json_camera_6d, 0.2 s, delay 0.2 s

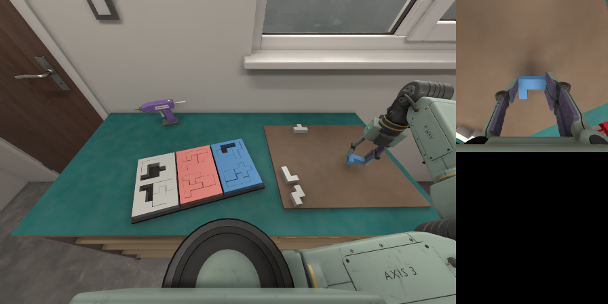R 497 13 578, 1 63 77, 86 40 -33, 49. Base. Head 0 50. Camera 516, 0 -64 -77
{"arm": {"position": [0.497, 0.013, 0.578], "rotation": [0.518, -0.664, 0.540, 0.855, 0.397, -0.333], "gripper": 0.049}, "base": [0.000, 0.000, 0.000], "head": [0.001, 0.875]}

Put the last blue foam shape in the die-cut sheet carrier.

{"arm": {"position": [0.433, -0.012, 0.564], "rotation": [0.422, -0.689, 0.589, 0.907, 0.326, -0.268], "gripper": 0.049}, "base": [0.000, 0.000, 0.000], "head": [0.003, 0.873]}
